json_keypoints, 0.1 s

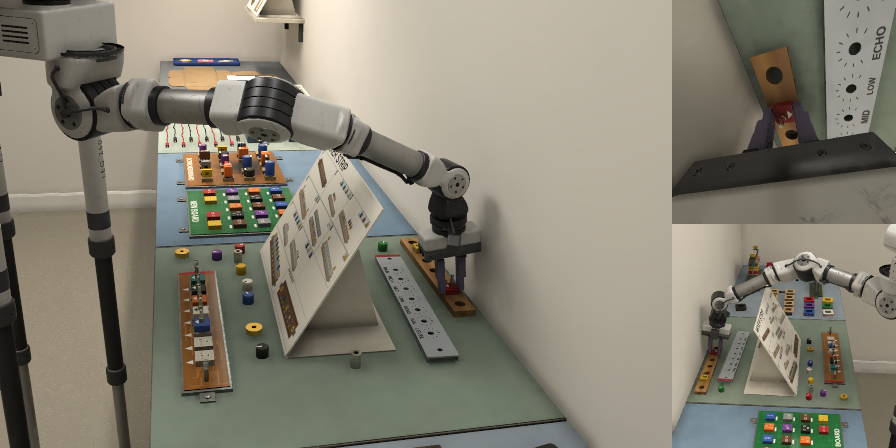R 898 192 31, 13 7 -99, -86 -48 -15, 27. Base. Camera 1043 -1067 670, -27 88 -39, 95 31 4
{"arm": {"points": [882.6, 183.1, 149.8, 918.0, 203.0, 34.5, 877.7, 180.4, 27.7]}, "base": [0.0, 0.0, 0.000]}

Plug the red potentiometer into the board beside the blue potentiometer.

{"arm": {"points": [881.9, 183.2, 156.3, 905.9, 196.7, 39.1, 888.7, 187.0, 36.1]}, "base": [-0.2, 0.1, 0.000]}
